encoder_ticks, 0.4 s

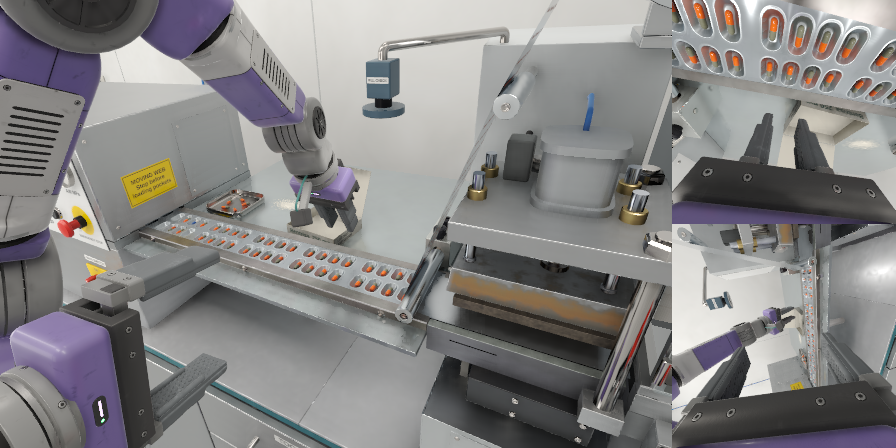R joints -3 40 40 130 111 27 99, 269 237 186, -9 97 -24, 3 -24 -97, 94. L joints -14 32 -94 119 46 21 -15, 190 608 72, -1 46 -89, -100 0 0, 30. Torso joints 231. Camera 506 85 405, -46 74 -49, 87 50 -7
2014,2504,2509,3527,3306,2354,3178,94,1894,2410,975,3402,2577,2284,1874,30,231

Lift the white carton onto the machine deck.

2016,2504,2509,3527,3304,2354,3179,94,2065,2346,1142,3362,2598,2174,1808,30,231
